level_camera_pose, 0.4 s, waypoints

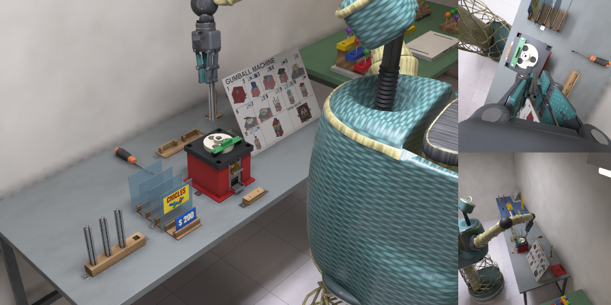R -70 842 1712, 4 96 -29, -79 21 58, 15. Base. Camera 1191, 0 55 83, 100 0 0
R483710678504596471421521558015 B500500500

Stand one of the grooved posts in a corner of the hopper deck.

R486721686501595468428523565000
